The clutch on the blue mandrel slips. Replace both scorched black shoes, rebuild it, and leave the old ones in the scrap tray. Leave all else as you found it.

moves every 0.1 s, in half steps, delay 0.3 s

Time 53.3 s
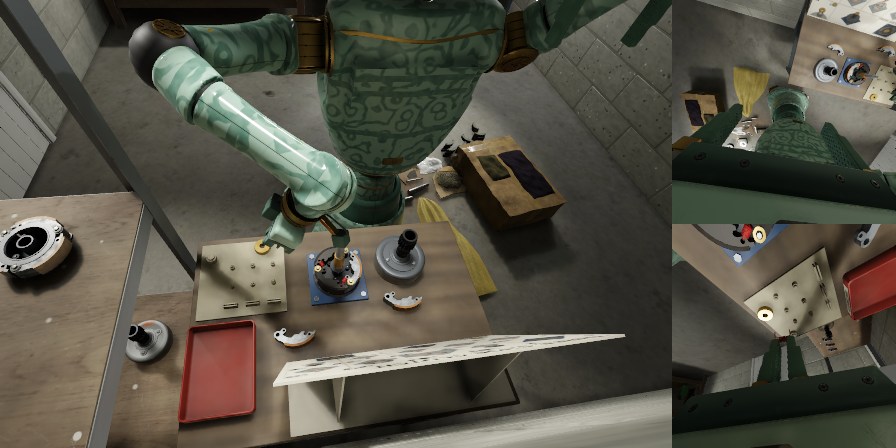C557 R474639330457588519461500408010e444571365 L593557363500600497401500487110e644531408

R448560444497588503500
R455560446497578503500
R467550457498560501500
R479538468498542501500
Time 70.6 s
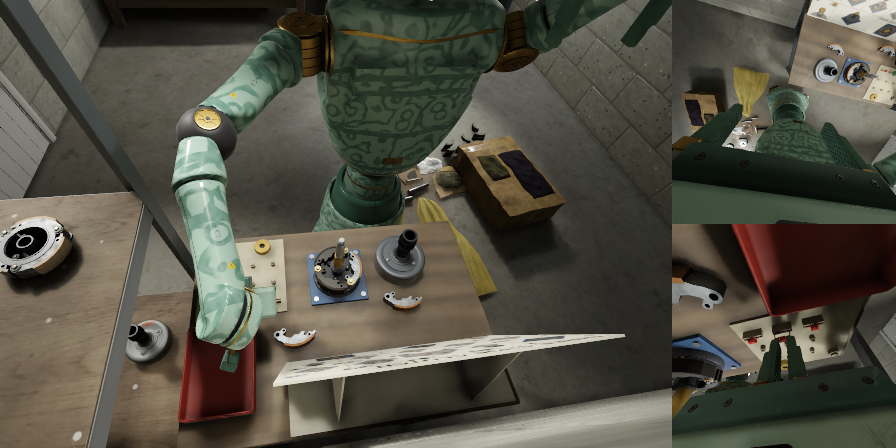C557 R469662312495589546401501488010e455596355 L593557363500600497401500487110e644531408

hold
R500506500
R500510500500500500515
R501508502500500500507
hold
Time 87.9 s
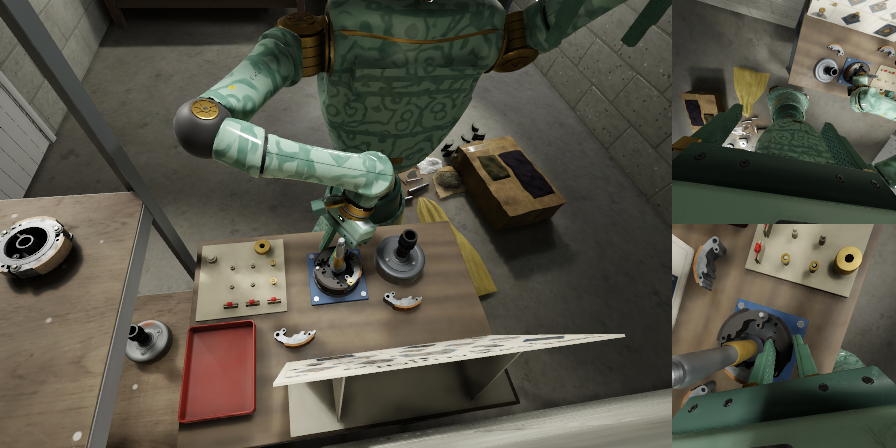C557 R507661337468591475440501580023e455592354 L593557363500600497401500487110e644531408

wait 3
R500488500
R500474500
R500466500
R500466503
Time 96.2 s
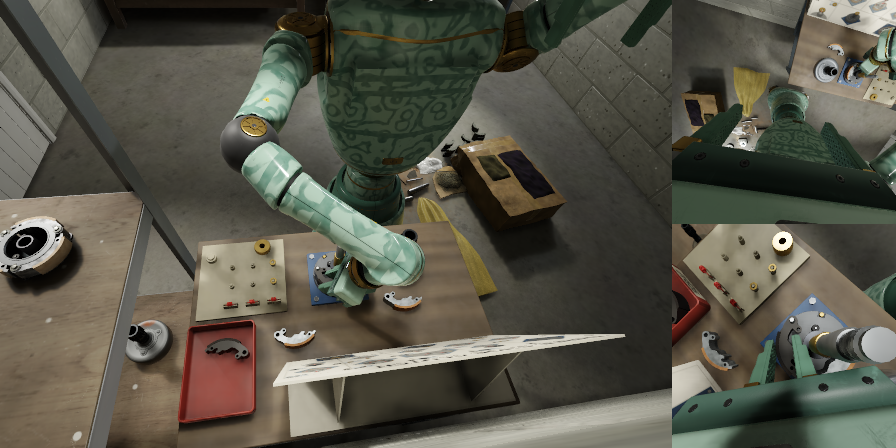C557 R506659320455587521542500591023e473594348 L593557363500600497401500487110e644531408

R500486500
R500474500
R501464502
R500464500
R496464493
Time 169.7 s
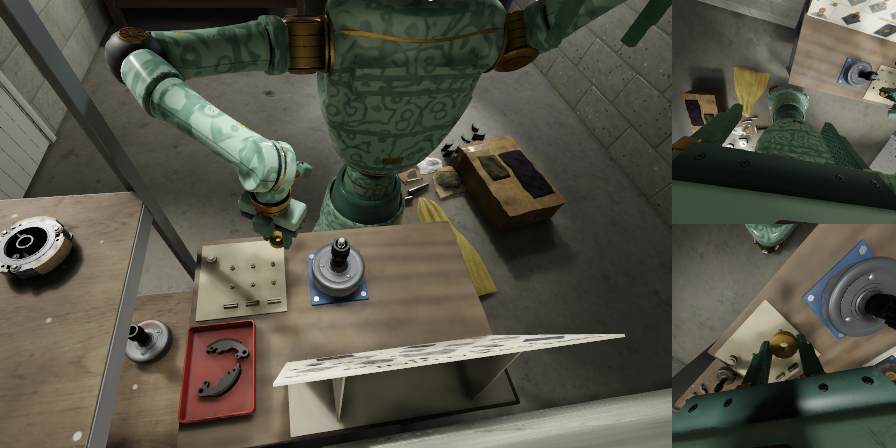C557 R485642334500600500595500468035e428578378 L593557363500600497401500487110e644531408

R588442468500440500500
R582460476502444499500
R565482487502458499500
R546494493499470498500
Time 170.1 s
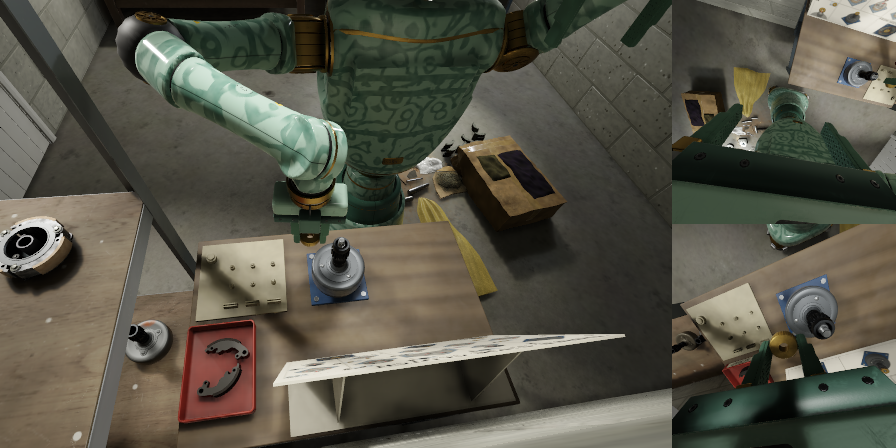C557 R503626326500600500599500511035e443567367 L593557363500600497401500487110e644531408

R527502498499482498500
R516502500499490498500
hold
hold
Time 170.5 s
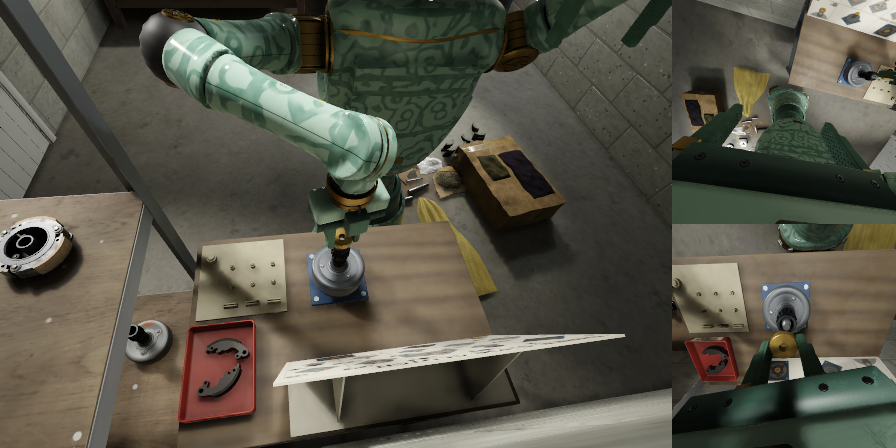C557 R513624324500600500594500534035e452565362 L593557363500600497401500487110e644531408

hold
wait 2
R497510513500506500500
R494522521500510500500
R494526521500510500500
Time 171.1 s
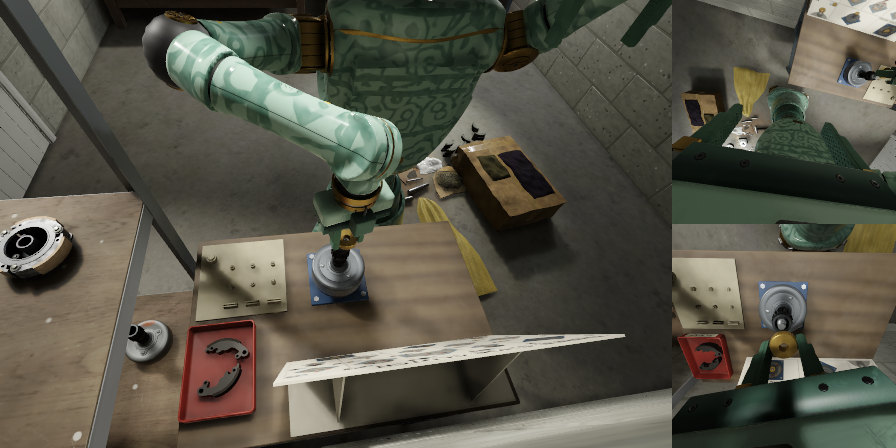C557 R514624324500600500593500536035e452565362 L593557363500600497401500487110e644531408

R494524515500508500500
R496520508
R498516504
hold
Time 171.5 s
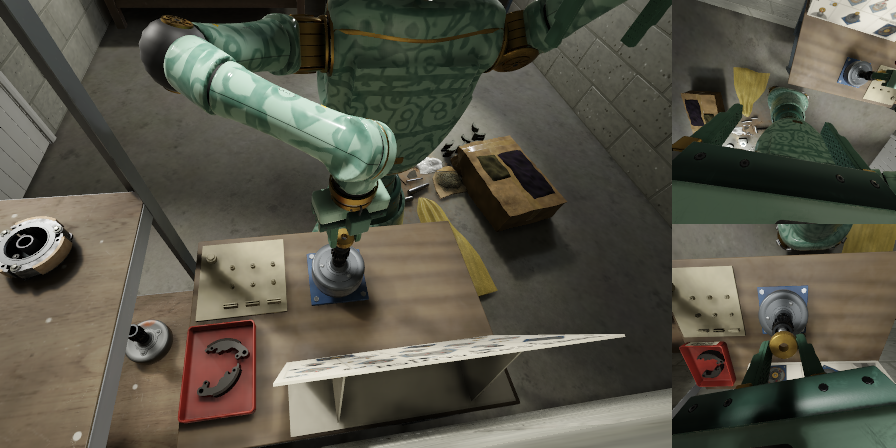C557 R513629327500600500595500530035e450568362 L593557363500600497401500487110e644531408

hold
hold
R498508504
R498502504
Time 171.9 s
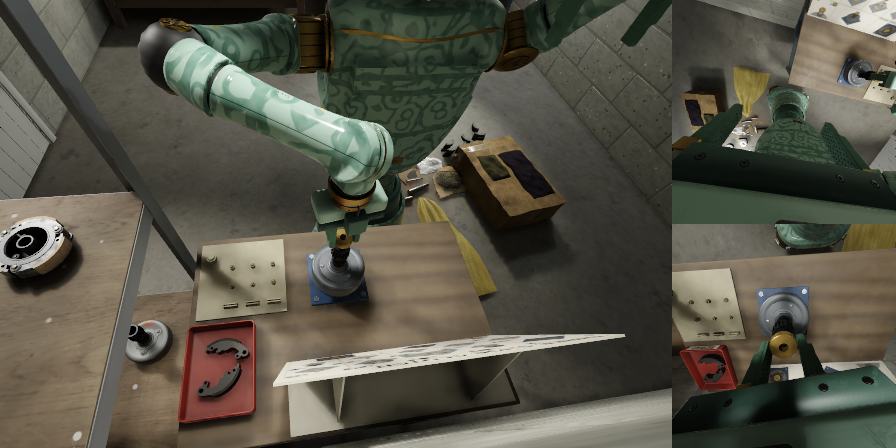C557 R513630328500600499596500529035e449568362 L593557364500600497401500487110e644531408

hold
R498504504
R498508504
R500508503
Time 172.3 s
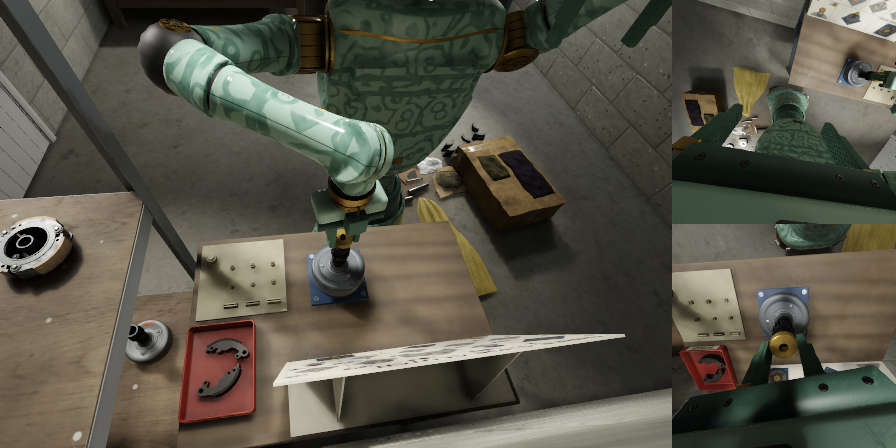C557 R513630328500600500596500529035e449568362 L593557363500600497401500487110e644531408

R500506503
hold
hold
hold
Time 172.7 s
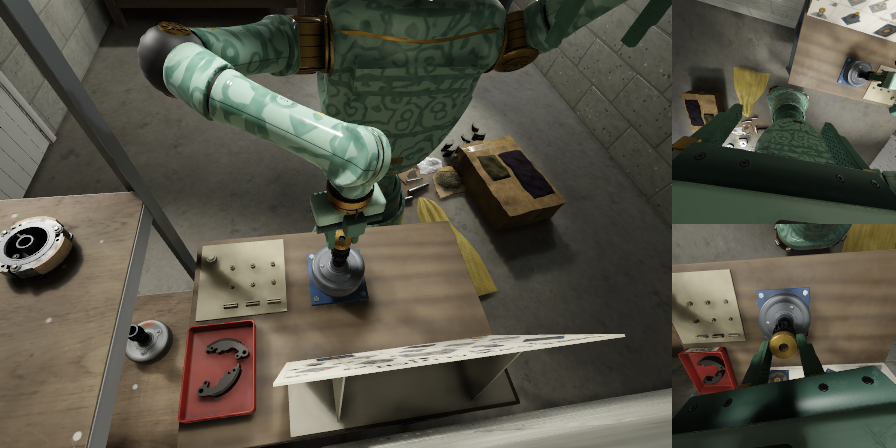C557 R512631328500600500596500529035e449569362 L593557363500600497401500487110e644531408

R501500502501546502500
R501500502500592500500
R501500502500616500500
R501500502498616501500
R501500502498616501500e499506498
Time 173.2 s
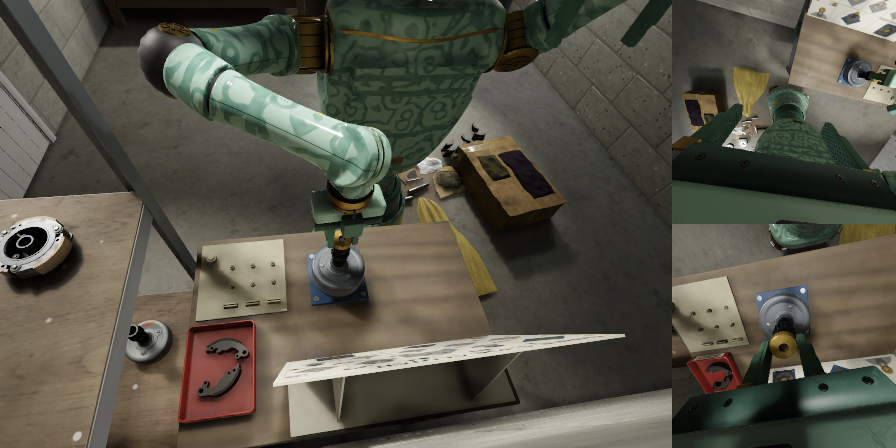C557 R512631328500600500600500498035e449570362 L593557363500600497401500487110e644531408

R501500502498616501500
R501500502498616501500
R501500502498616501500
R503500503500616500500
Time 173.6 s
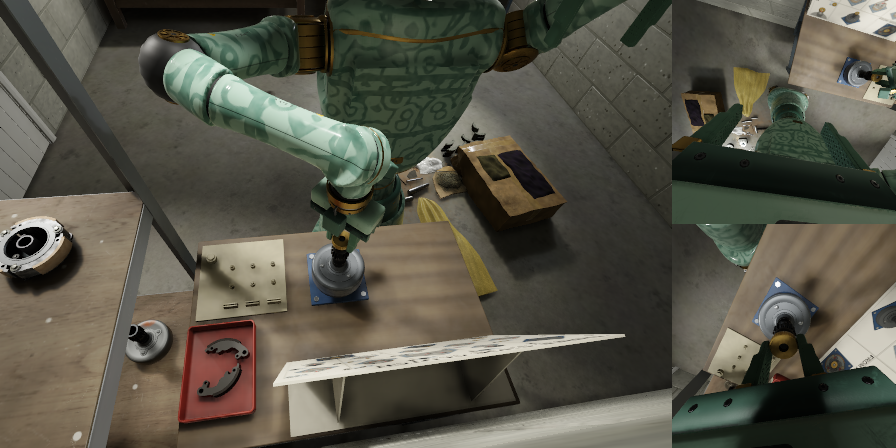C557 R512632328500600500566500425035e448571362 L593557363500600497401500487110e644531408

R503500503497616500500
R503500503497616500500e499506498
R503500503497616500500
R504500502498614501500
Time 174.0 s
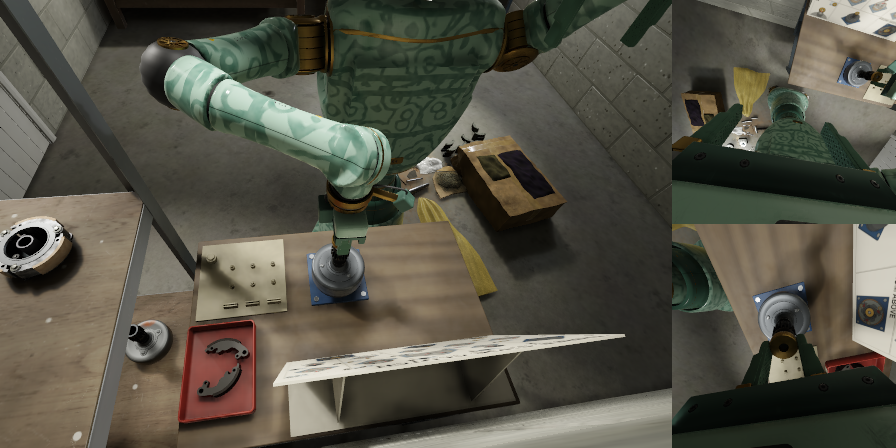C557 R512632328500600500490500401035e448574361 L593557363500600497401500487110e644531408

R504500502498614501500
R504500502497616500500
R504500502497616500500
R504500502498616501500
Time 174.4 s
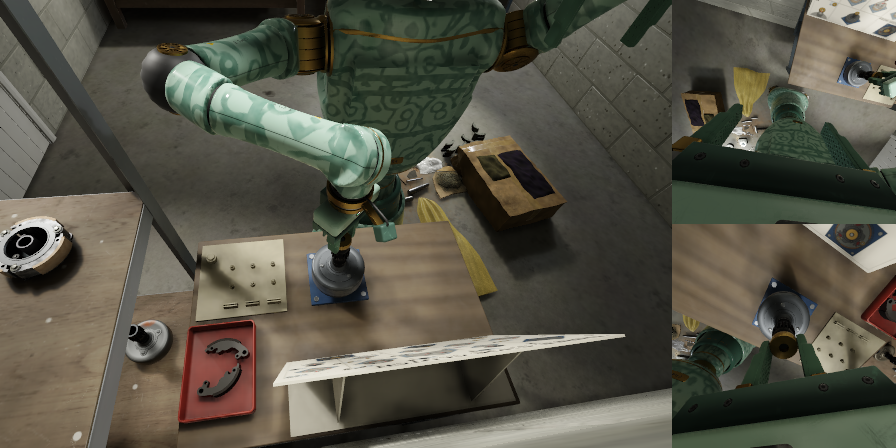C557 R512632328500600501420500440035e448576361 L593557363500600497401500487110e644531408

R503500500498616501500
R503500500498614501500
R503500500498614501500
R503500500498616501500
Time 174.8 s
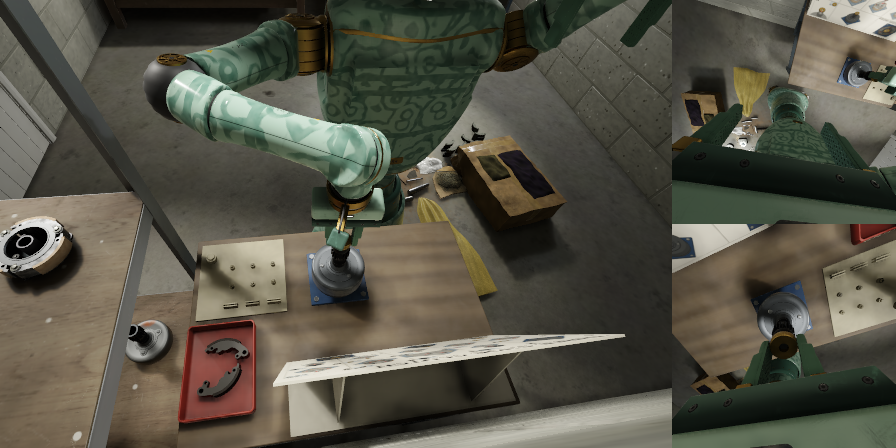C557 R512632328501600500402500520035e447580360 L593557363500600497401500487110e644531408

R503500500498616501500
R503500500498616501500
R503500500498616501500
R503500500500614500500e500514497
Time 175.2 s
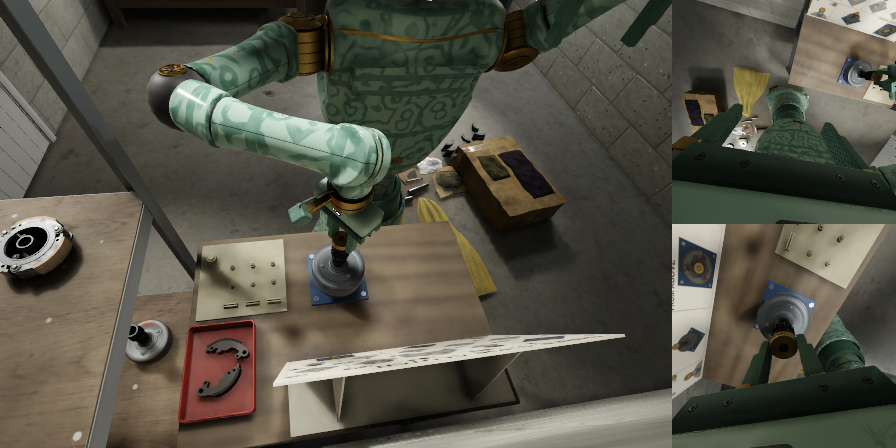C557 R512632328500600500448500585035e447583360 L593557363500600497401500487110e644531408

R503500500500616500500
R503500500498616501500
R503500500497610500500
R503500500497570500500
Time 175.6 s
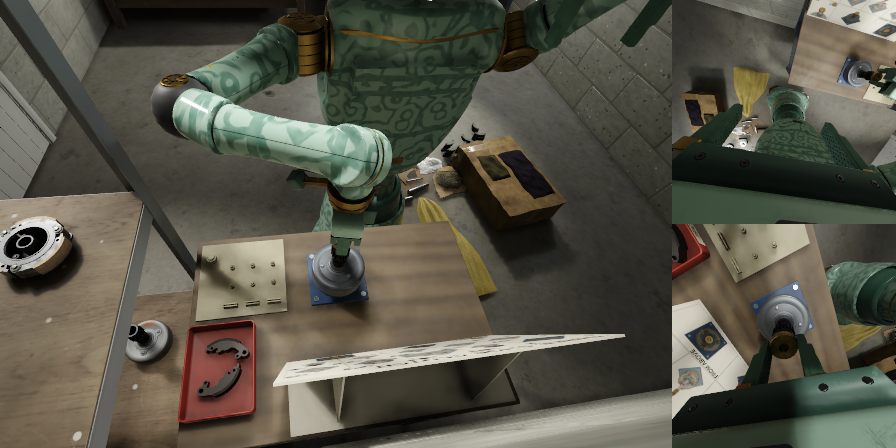C557 R512632328500600500527500596035e448586359 L593557363500600497401500487110e644531408

R503498500499528498500
hold
hold
R501498502500454500514
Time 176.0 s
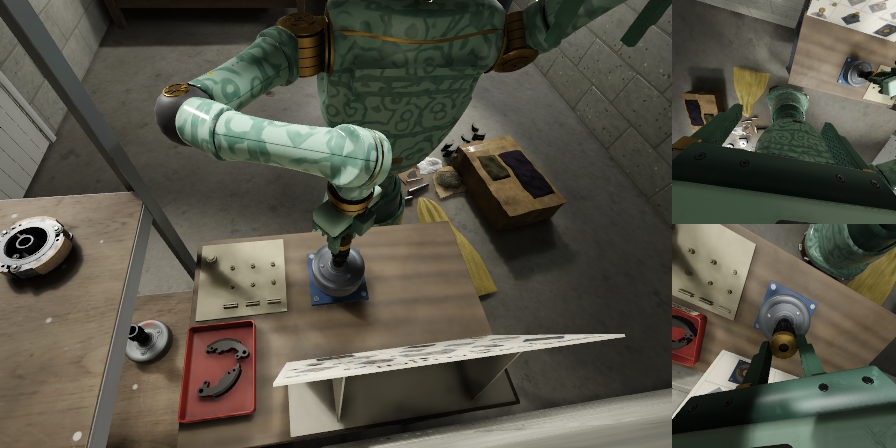C557 R512632328500600501571500570035e448589358 L593557363500600497401500487110e644531408

R501498502500408500509
R501498502500386500500
R501498502502386499500
R498498501502384499500
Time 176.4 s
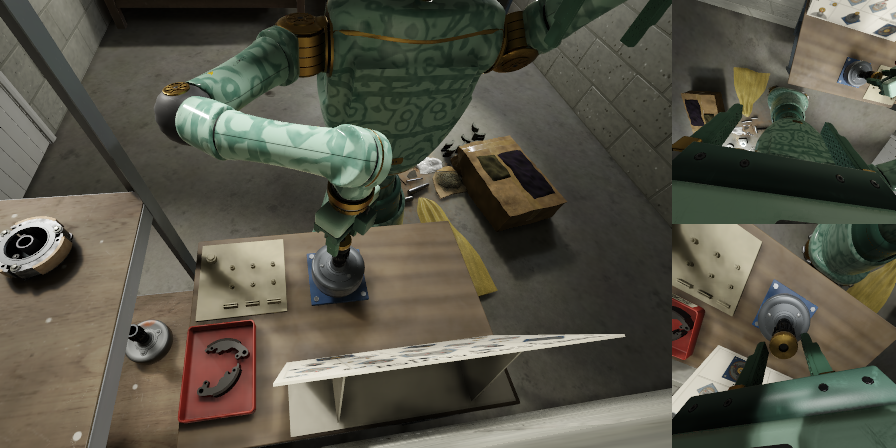C557 R513632328500600500547500589044e448588358 L593557363500600497401500487110e644531408

R500498500502384499500
R500498500500384500500
R501498502500384500500
R500500503500386500500
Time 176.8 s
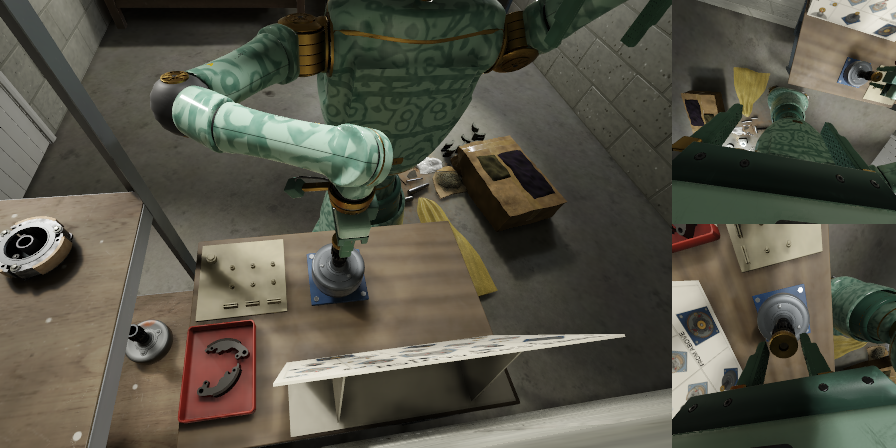C557 R513632328500600501467499594044e448584359 L593557363500600497401500487110e644531408

R500500500502386499500
R500498500502386499500
R498498501502386499500
R498498501500384500500
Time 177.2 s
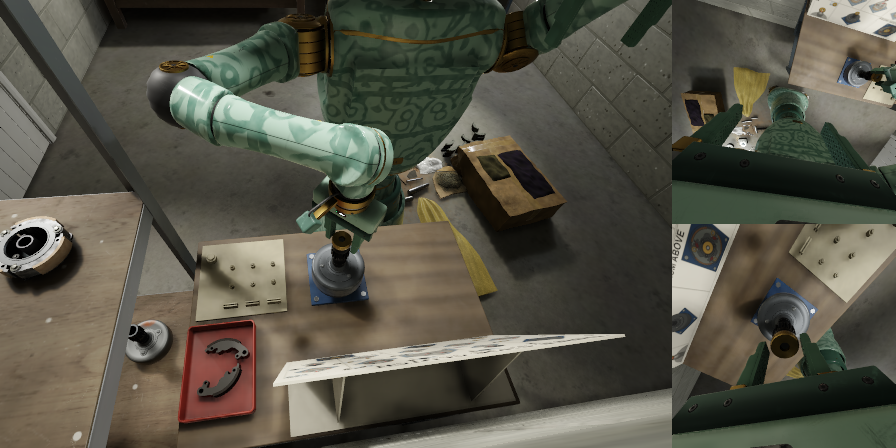C557 R513632328500600500408500539044e448580360 L593557363500600497401500487110e644531408

R498498501500384500500
R500498500502384499500
R500500500502386499500
R500500500500384500500
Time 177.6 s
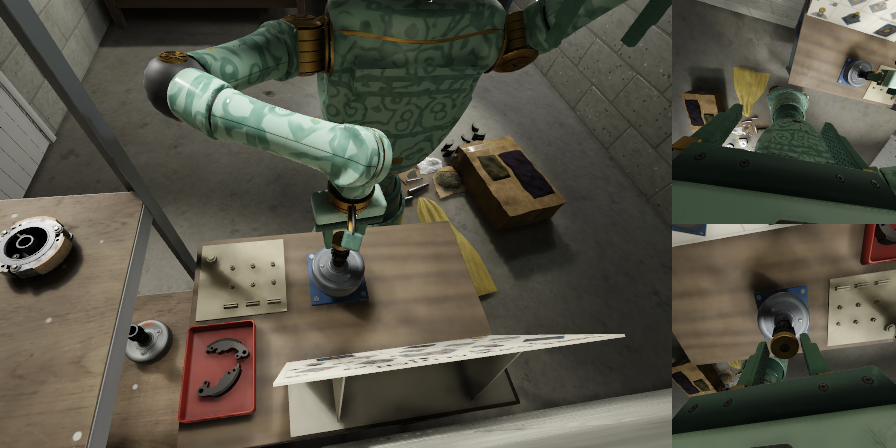C557 R513632328500600500409500458044e448577360 L593557363500600497401500487110e644531408

R501498502500386500500
R500498503502384499500
R500498500502384499500
R498500501501386502500
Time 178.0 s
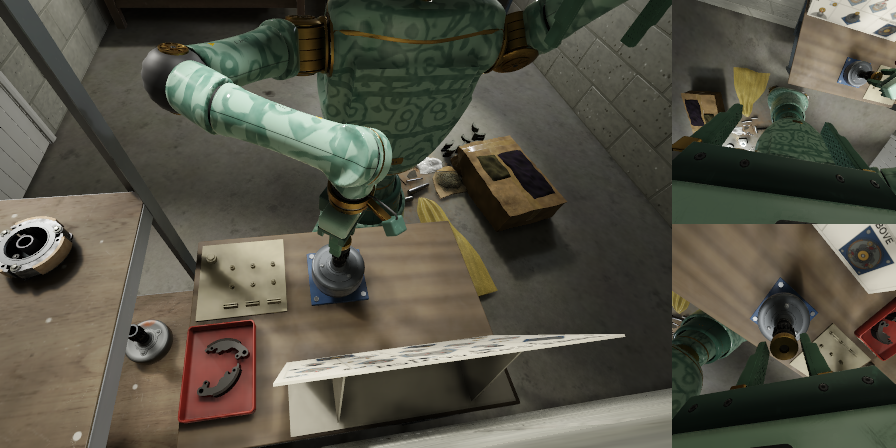C557 R513632328500600500469500405044e448574361 L593557363500600497401500487110e644531408

R500500500500384500500
R501498502502386499500
R501498502502386499500
R498498501501384502500
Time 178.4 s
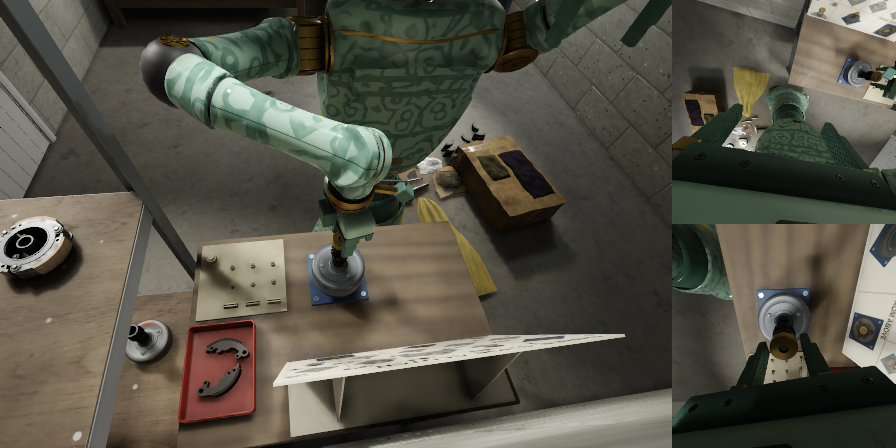C557 R513632328500600500550500413044e448572361 L593557363500600497401500487110e644531408

R498500501501384502500
R500498500500384500500
R500500500502392499460
R500498500500430500460
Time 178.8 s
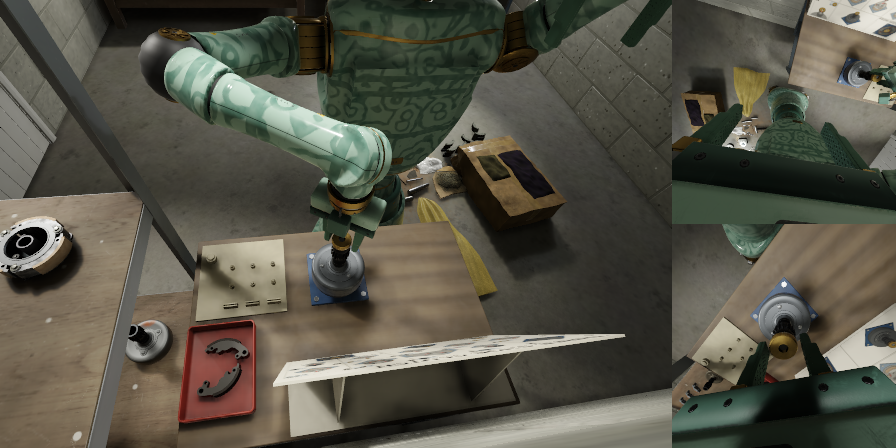C557 R513632328500600500598500478044e449570362 L593557363500600497401500487110e644531408

R501498502500474500465
hold
R501500502500508500500
R501500502500546500500
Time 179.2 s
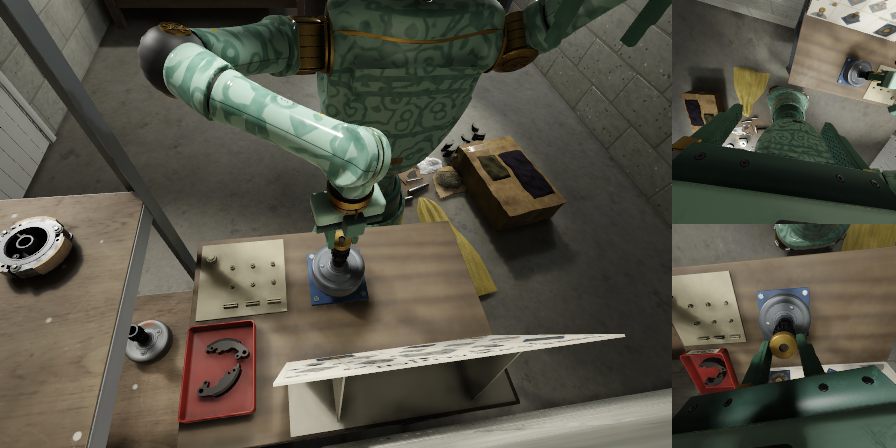C557 R512632328500600500596500529035e449569362 L593557363500600497401500487110e644531408

R501500502500588500500
R501500502500612500500e503502497
R501500502498618501500
R501500502498618501500
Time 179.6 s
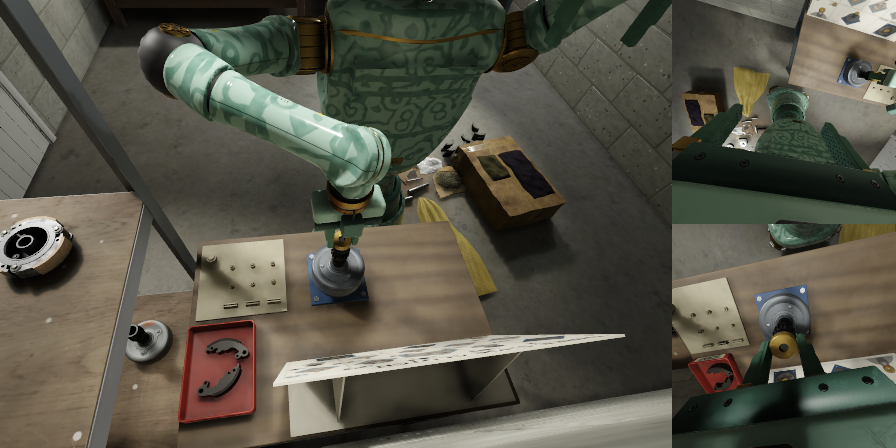C557 R512632328500600500600500499035e449570362 L593557363500600497401500487110e644531408

R501500502498616501500
R501500502498616501500
R503500500498616501500
R503500500499618498500
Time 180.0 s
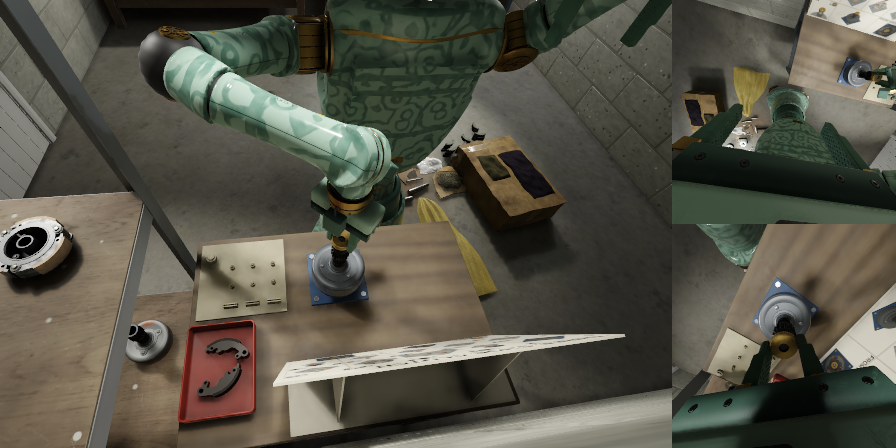C557 R512632328500600500566500425035e449571362 L593557363500600497401500487110e644531408

R503500500497618500500
R503500500497618500500
R503502500497616500500
R503502500497616500500
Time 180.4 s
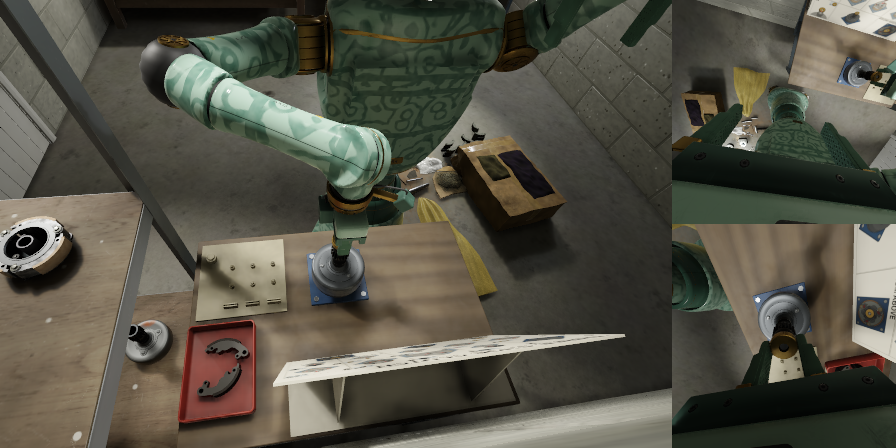C557 R512632328500600500489500401035e448573361 L593557363500600497401500487110e644531408

R503502500497616500500
R503502500497618500500
R503502500498618501500
R503502500498616501500e499508498
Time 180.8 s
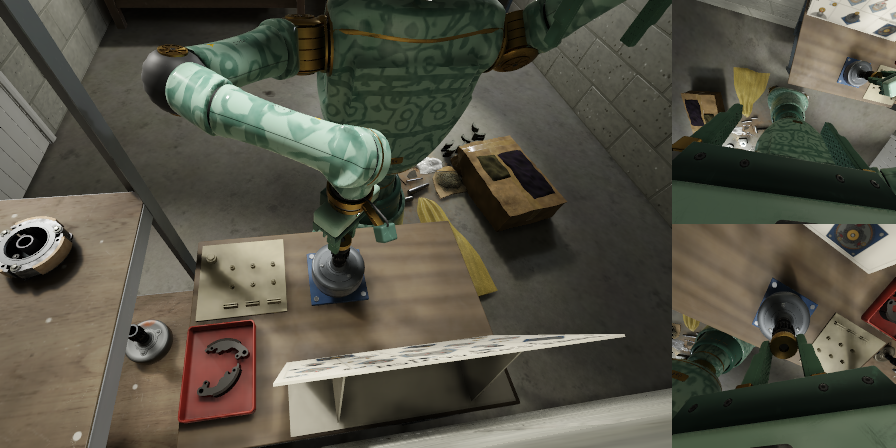C557 R512632328500600501420501440035e448577361 L593557363500600497401500487110e644531408

R503502500498616501500
R503502500498616501500
R503502500498616501500
R503502500498616501500
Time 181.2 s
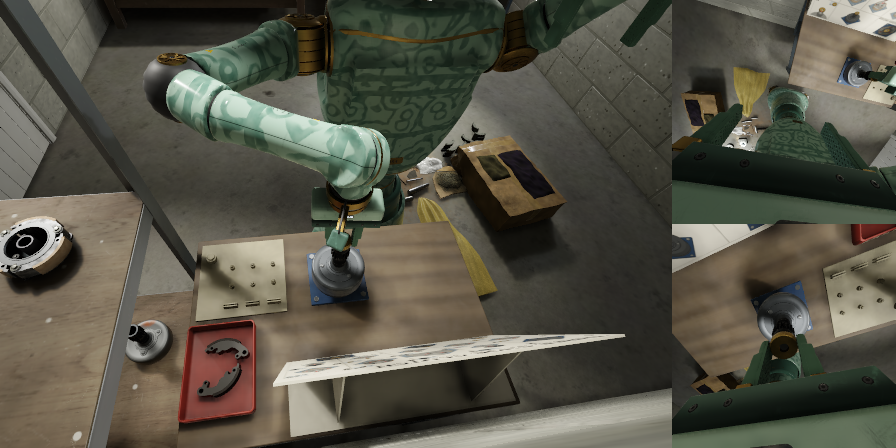C557 R512632328501600500402501519035e447579360 L593557363500600497401500487110e644531408

R503502500498616501500
R503502500498616501500
R503502500498618501500
R503502500500616500500
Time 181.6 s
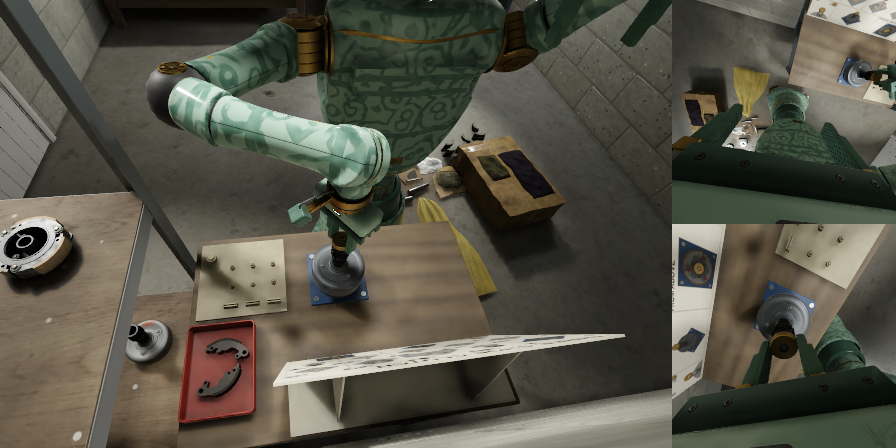C557 R512632328500600500447500585035e447582360 L593557363500600497401500487110e644531408

R503502500499616498500
R503502500497618500500
R503502500497610500500
R503502500499570498500
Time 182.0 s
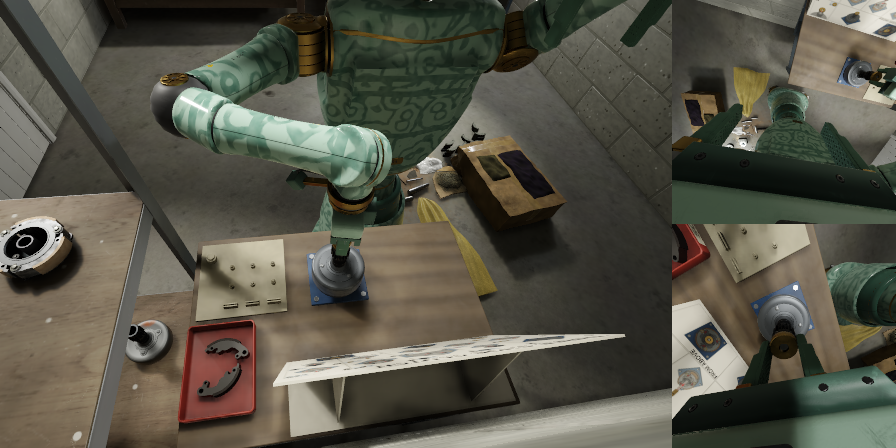C557 R512632328500600500527500596035e448586359 L593557363500600497401500487110e644531408

R504502502500528500500
R503502503500506500500
hold
R501502502500492500514
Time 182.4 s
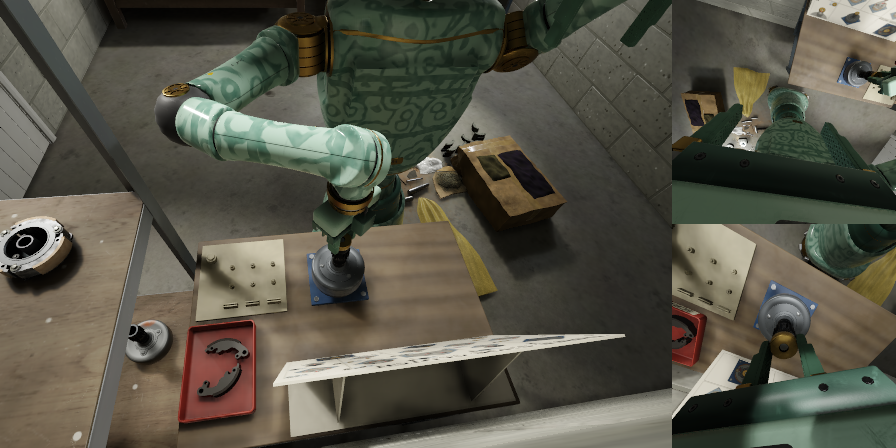C557 R512632328500600500571500570035e448589358 L593557363500600497401500487110e644531408

R501502502500454500509
R501498502500412500500
R500496500500390500500
R500498500502384499500
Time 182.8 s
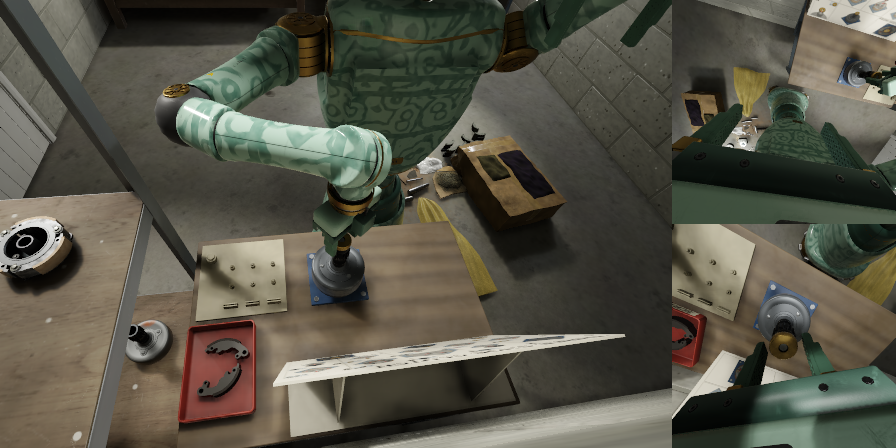C557 R513633328500600500562500579044e448589358 L593557363500600497401500487110e644531408

R500500500502386499500
R498500501502386499500
R500498503500384500500
R501498502500384500500
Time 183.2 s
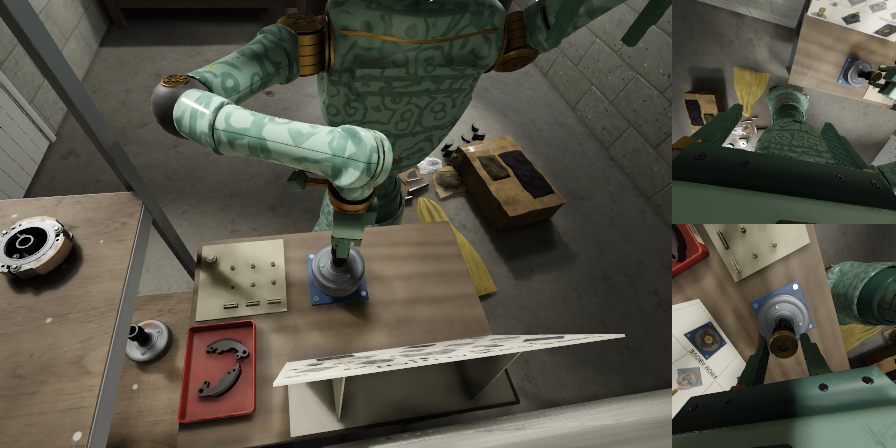C557 R513632328500600500487500599044e448585359 L593557363500600497401500487110e644531408

R501498502500384500500
R500498500502386499500
R498500501502384499500
R498498501500384500500
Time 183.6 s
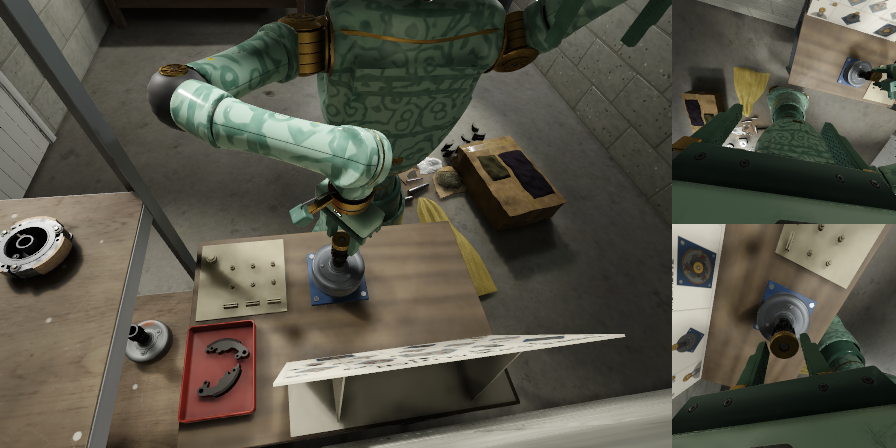C557 R513632328500600500418500557044e448581360 L593557363500600497401500487110e644531408

R500498500500384500500
R500498500500384500500
R500500500502384499500
R498498501502384499500
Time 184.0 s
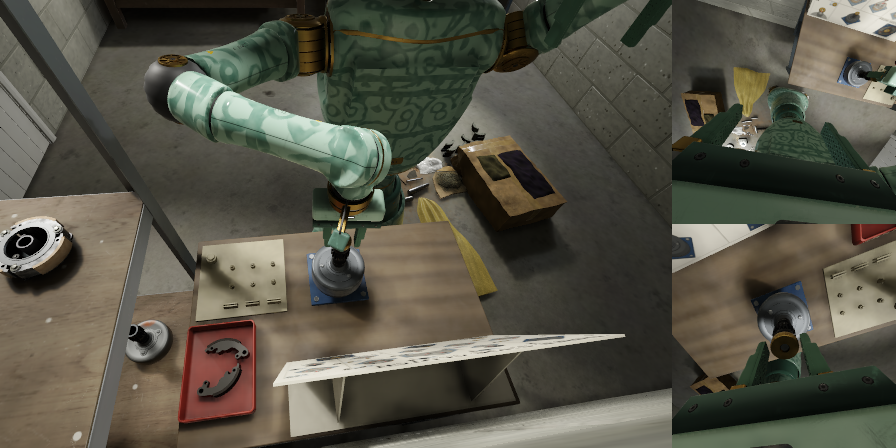C557 R513632328500600500402500478044e448578360 L593557363500600497401500487110e644531408

R500500503500386500500
R501498502500386500500
R500498500501386502500
R500498500503384500500
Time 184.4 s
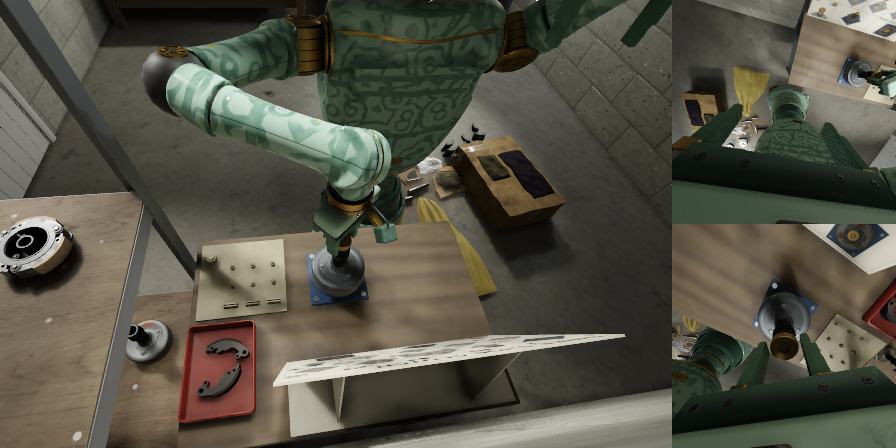C557 R513632328500600500451500413044e448575361 L593557363500600497401500487110e644531408

R500500500502384499500
R501500502502386499500
R498498501500384500500
R498498501500384500500
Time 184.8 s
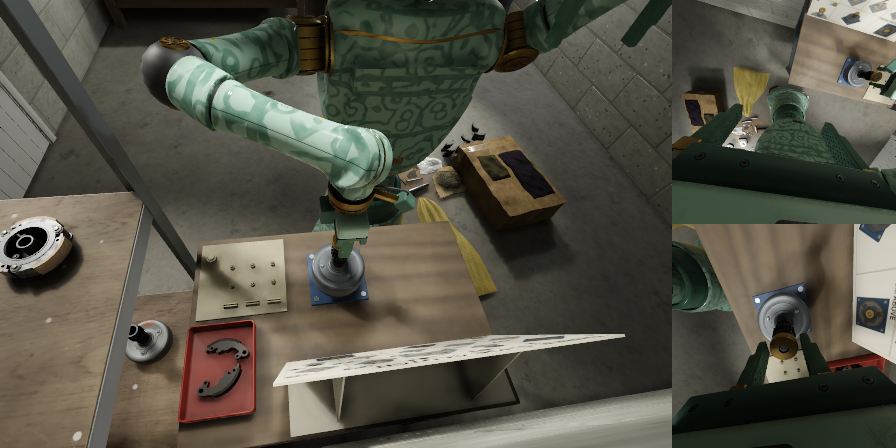C557 R513632328500600500530500405044e449573361 L593557363500600497401500487110e644531408

R500500503502384499500
R501500502503384500500
R500498500501386502500
R500498500500394500460
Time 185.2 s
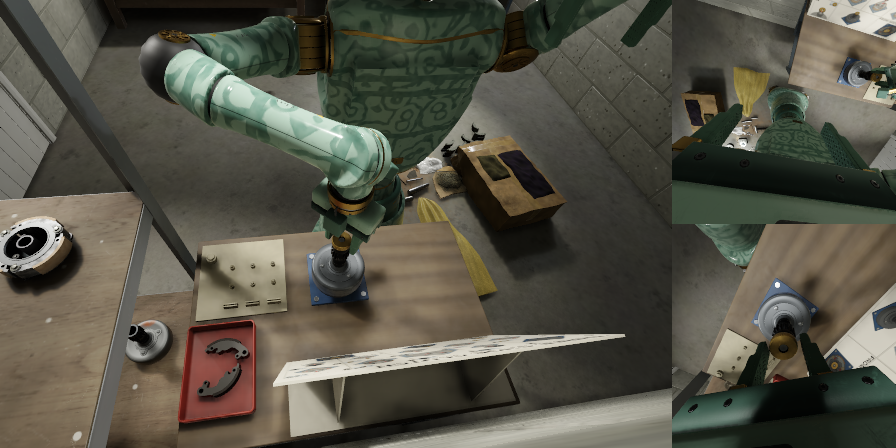C557 R513632328500600500591500458044e449571362 L593557363500600497401500487110e644531408

R500498500500432500460
R498498501500472500461
hold
R501500502500508500500
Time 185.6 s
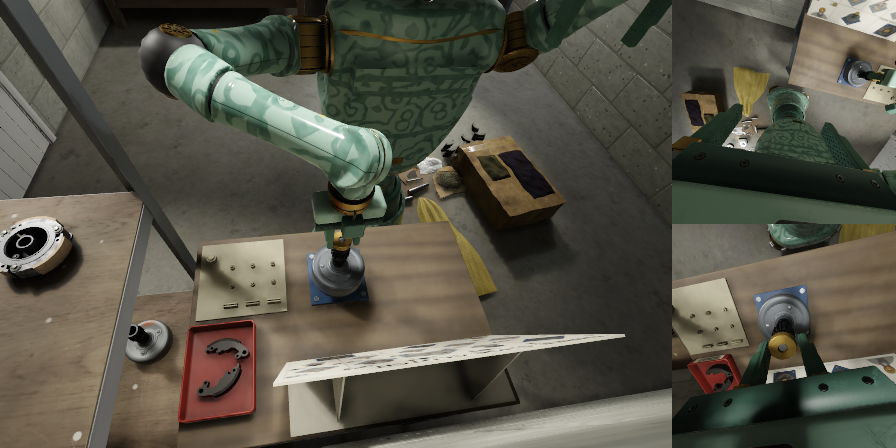C557 R512632328500600500596500526035e449569362 L593557363500600497401500487110e644531408

R501500502500548500500
R501500502500588500500e503502497
R501500502500610500500
R501500502498616501500
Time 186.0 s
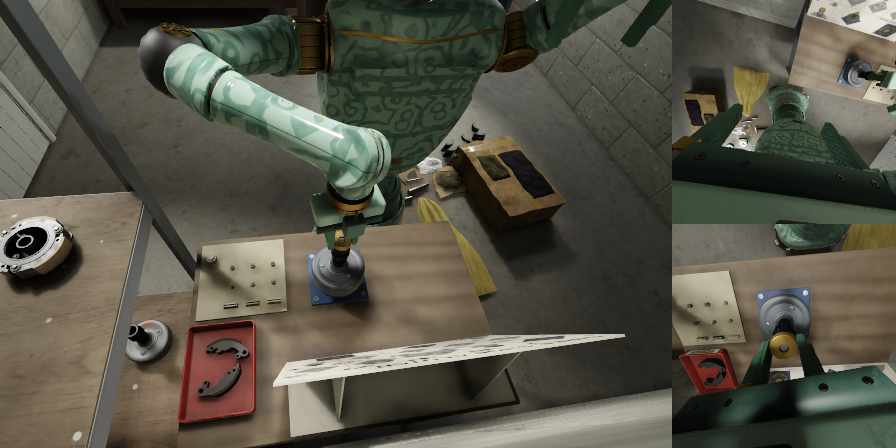C557 R512632328500600500599500516035e449569362 L593557363500600497401500487110e644531408

R501500502498616501500
R501500502498616501500
R501500502498616501500
R503500500497618500500
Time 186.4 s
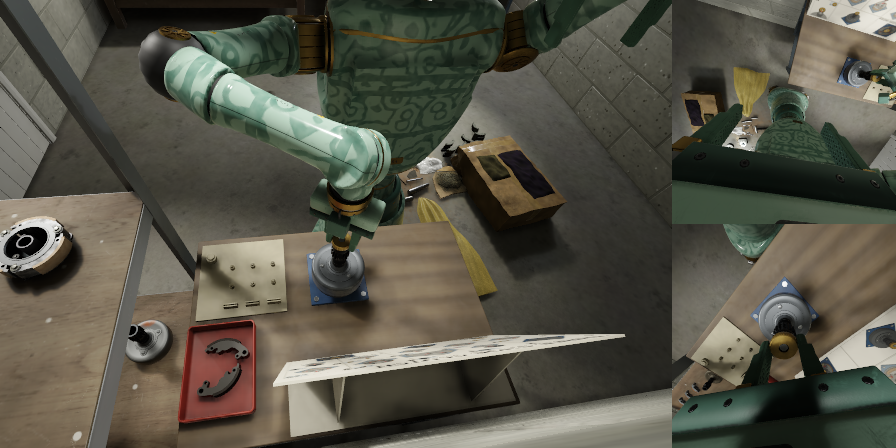C557 R512632328500600500580500440035e449571362 L593557363500600497401500487110e644531408

R503500500497618500500
R503500500497616500500
R503500500497616500500
R503502500497616500500e499508498
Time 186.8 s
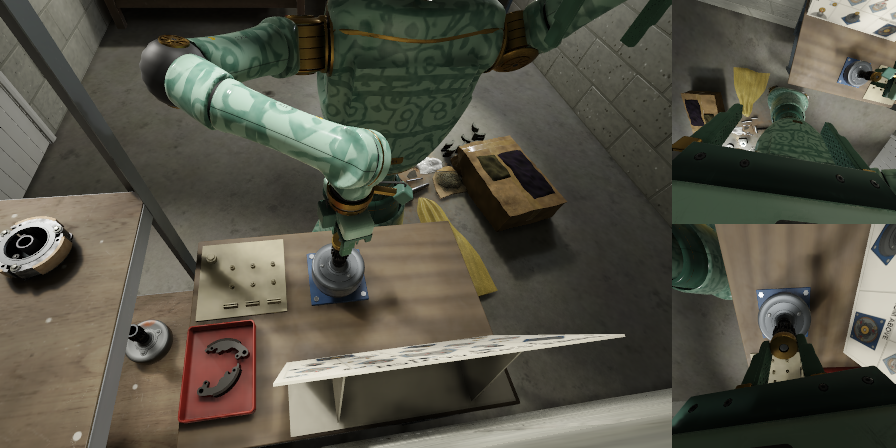C557 R512632328500600500510500401035e448573361 L593557363500600497401500487110e644531408

R503502500497616500500
R503502500497616500500
R503502500498616501500
R503502500498614501500
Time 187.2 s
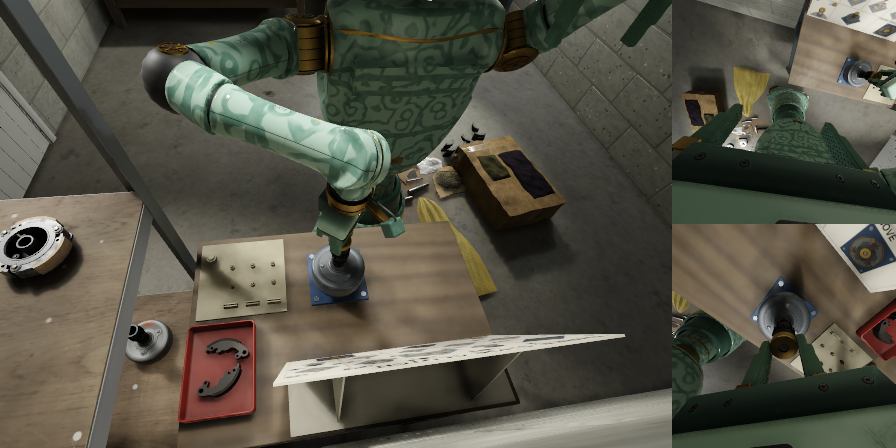C557 R512632328500600501433501425035e448575361 L593557364500600497401500487110e644531408

R503502500497616503500
R503502500497616503500
R503502500498616501500
R503502500498616501500
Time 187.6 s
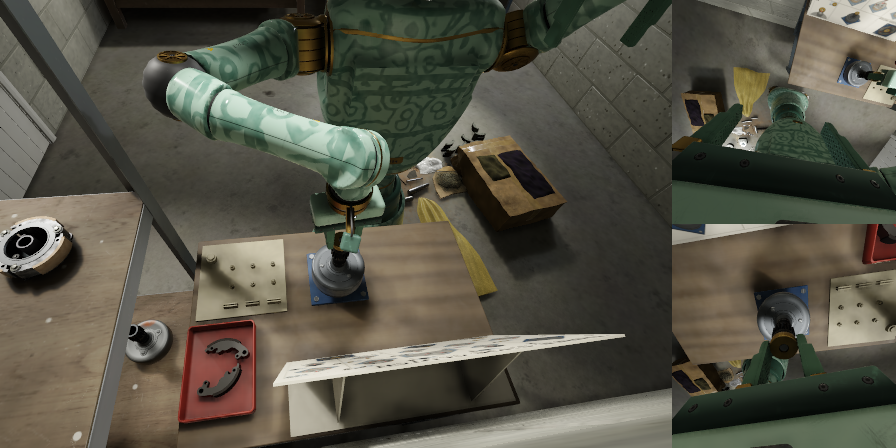C557 R512633328501600500400501499035e447579360 L593557363500600497401500487110e644531408

R503502500498616501500
R503502500500616500500
R503502500500616500500
R503502500498616501500e500514497
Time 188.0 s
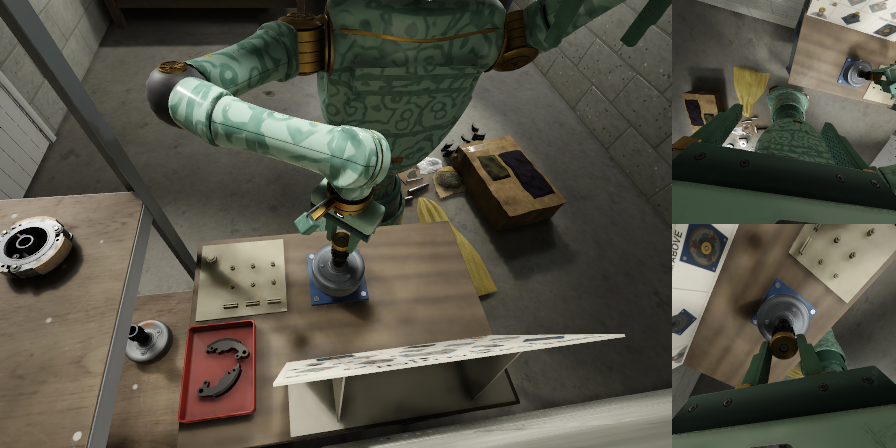C557 R512633328500600500432500573035e447582360 L593557363500600497401500487110e644531408

R503502500498614501500
R503502500497616500500
R503502500497618500500
R503502500497610500500
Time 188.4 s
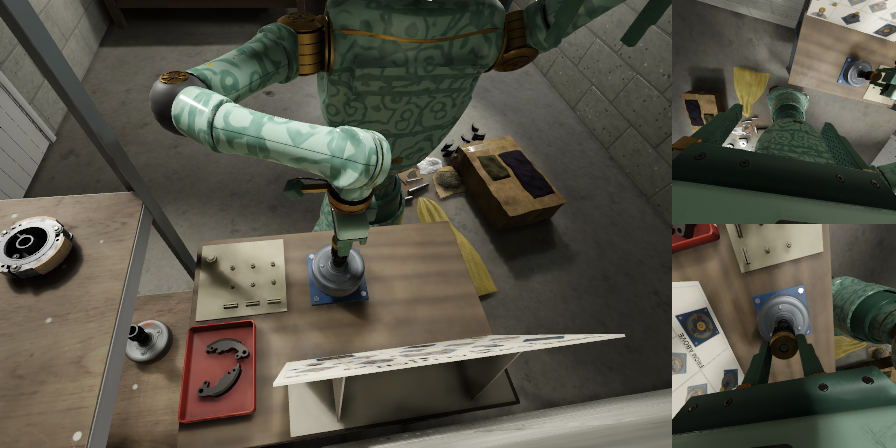C557 R512633328500600500507500600035e448585359 L593557363500600497401500487110e644531408

R503502500499570498500
hold
hold
R504502502500500500500
